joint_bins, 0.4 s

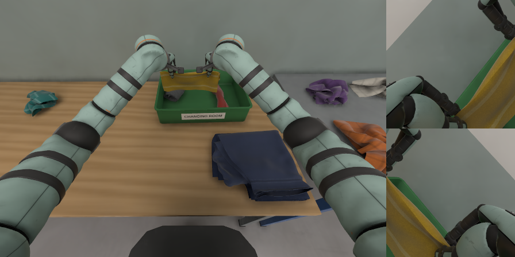R joints 73 24 -33 74 48 -84 61, 703 -62 214, 29 5 -96, 94 15 29, 0, tips 14 30 106, 15 44 106, 3 42 106. L joints 71 25 -30 77 48 -87 61, 700 84 213, 29 -3 -96, -95 12 -29, 0, tips 14 -29 106, 20 -41 105, 2 -43 106. Torso joints 224. Base. Head 0 43. Camera 154 0 541, 62 0 -79, 0 -100 0

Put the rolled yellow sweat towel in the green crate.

132 126 127 117 125 137 122 0 128 128 128 128 128 128 128 128 128 133 126 127 116 125 137 122 0 128 128 128 128 128 128 128 128 128 128 128 128 128 128 128
